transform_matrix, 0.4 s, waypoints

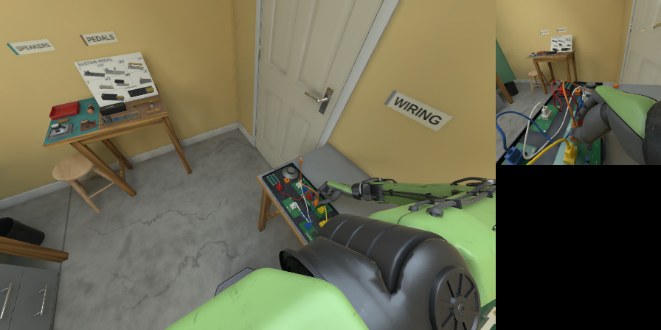R 258 -467 50, 5 62 -78, 100 -5 2, 3, tips 16 35 124, 16 60 126, 7 45 63, -10 44 56. Base. Head -29 52. Camera 116 -36 710, 55 -30 -78, -48 -88 0
matrix: 0.023 0.999 0.047 0.258 0.783 -0.047 0.620 -0.467 0.621 0.023 -0.783 0.050; gripper: 0.003; thumb: 0.016 0.035 0.124; index: 0.016 0.060 0.126; middle: 0.007 0.045 0.063; ring: -0.010 0.044 0.056
base: 0.000 0.000 0.000
head: -0.500 0.899

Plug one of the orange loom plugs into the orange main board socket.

matrix: 0.021 0.999 0.041 0.256 0.778 -0.042 0.627 -0.466 0.628 0.018 -0.778 0.048; gripper: 0.000; thumb: 0.018 0.061 0.113; index: 0.021 0.033 0.114
head: -0.491 0.897
